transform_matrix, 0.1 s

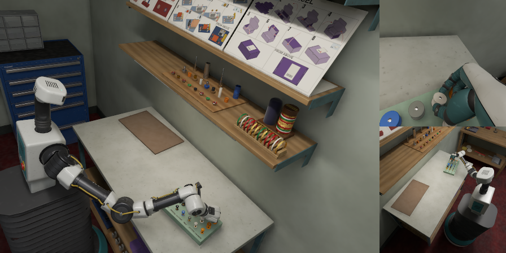R 607 -595 58, 24 36 -90, 81 -59 -2, 11, tips 15 29 124, 15 64 125, 6 45 64, -10 43 56, -22 41 52. Base. Camera -126 -1161 1189, 55 61 -57, 79 -60 13
matrix: 0.537 0.808 0.242 0.607 0.725 -0.588 0.358 -0.595 0.432 -0.017 -0.902 0.058; gripper: 0.011; thumb: 0.015 0.029 0.124; index: 0.015 0.064 0.125; middle: 0.006 0.045 0.064; ring: -0.010 0.043 0.056; little: -0.022 0.041 0.052
base: 0.000 0.000 0.000

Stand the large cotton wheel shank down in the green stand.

matrix: 0.536 0.808 0.243 0.606 0.725 -0.588 0.358 -0.596 0.432 -0.016 -0.902 0.068; gripper: 0.021; thumb: 0.015 0.021 0.124; index: 0.015 0.073 0.125; middle: 0.006 0.045 0.066; ring: -0.010 0.042 0.058; little: -0.022 0.041 0.054
